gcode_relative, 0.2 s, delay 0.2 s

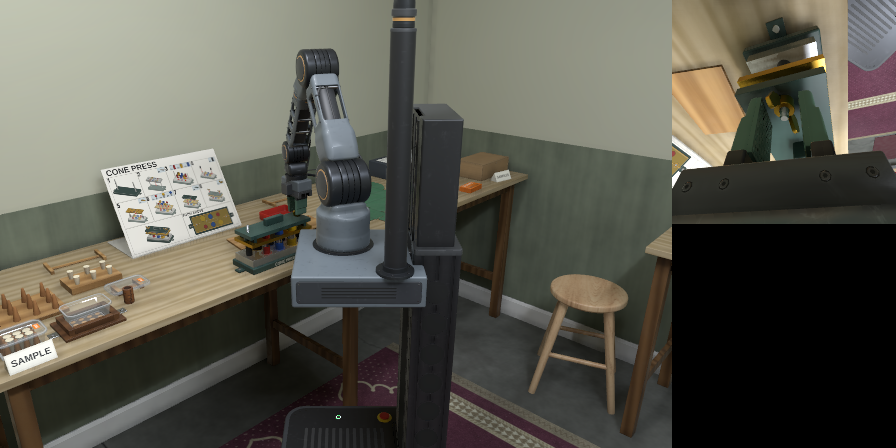R 207 -356 143, 0 0 -100, -63 77 0, 29. Base. Camera 59 1339 733, 1 -93 -35, -100 -1 -1

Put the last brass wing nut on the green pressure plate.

G91 G1 X0.1 Y-1.7 Z13.0 A0.0 B0.0 C0.5 S28.6
